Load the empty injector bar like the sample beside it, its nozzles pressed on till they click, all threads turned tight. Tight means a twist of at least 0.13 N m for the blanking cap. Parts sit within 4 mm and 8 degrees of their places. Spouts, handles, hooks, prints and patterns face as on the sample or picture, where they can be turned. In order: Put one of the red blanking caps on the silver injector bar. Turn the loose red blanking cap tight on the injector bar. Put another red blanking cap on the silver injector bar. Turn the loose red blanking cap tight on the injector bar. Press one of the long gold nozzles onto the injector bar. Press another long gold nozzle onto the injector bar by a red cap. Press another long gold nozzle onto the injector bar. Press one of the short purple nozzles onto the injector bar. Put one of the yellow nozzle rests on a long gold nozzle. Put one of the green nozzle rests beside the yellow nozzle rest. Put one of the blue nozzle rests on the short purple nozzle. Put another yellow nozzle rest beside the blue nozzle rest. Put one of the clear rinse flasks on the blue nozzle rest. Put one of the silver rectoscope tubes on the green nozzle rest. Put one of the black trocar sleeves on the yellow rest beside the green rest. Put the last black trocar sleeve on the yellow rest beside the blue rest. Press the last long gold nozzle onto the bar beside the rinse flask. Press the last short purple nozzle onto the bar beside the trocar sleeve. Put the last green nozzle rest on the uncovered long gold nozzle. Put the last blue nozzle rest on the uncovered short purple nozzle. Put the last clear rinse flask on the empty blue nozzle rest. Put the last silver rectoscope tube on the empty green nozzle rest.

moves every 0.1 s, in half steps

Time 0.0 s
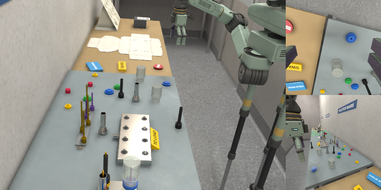C528 R554624638500600500525500403120e634599656

hold
Re495510504
Re486522508
hold
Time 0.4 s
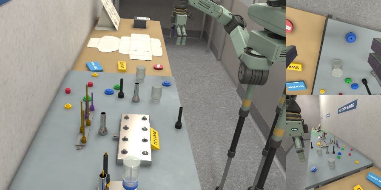C528 R554624638500600500525500403120e633601656

hold
hold
hold
B507501500
B519502500
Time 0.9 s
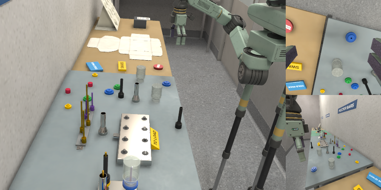C528 R552624638500600500525500403120e632602656

B534503500
B546504500
B556505499
B560506499
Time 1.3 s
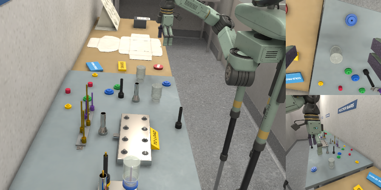C528 R533624631500600500525500403120e615602650

B561506500
B557506500
B549505500
B539503499
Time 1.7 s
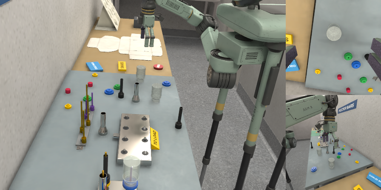C528 R511624623500600500525500403120e592602642

B526502500
B511501500
hold
hold
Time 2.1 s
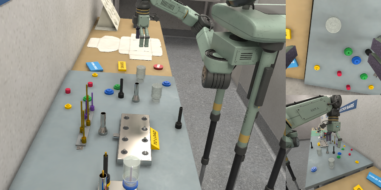C528 R507624621500600500525500403120e586602640

hold
hold
hold
hold
hold
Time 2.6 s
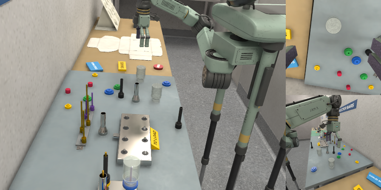C528 R507624621500600500525500403120e586602640

R502500476e505484494
R503500450e503476490
R504500425500502500500e491482492
R503500408e476492495
